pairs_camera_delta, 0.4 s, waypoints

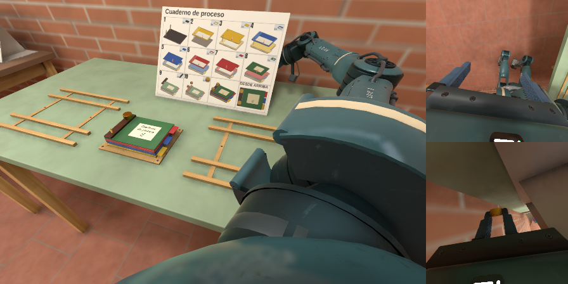R 177 -296 755, -66 10 74, -58 56 -59, 24. L -390 126 -87, 0 73 68, 59 -55 59, 110. Base. Head -54 43. Camera 355, 0 -73 -68

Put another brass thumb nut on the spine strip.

R: position x=+143 y=+39 z=-55 rotation rx=-3.2 ry=+8.9 rz=+3.1 grip=-6 | L: position x=+0 y=+0 z=+0 | base forward=+0 left=+0 turn_left=+0.0
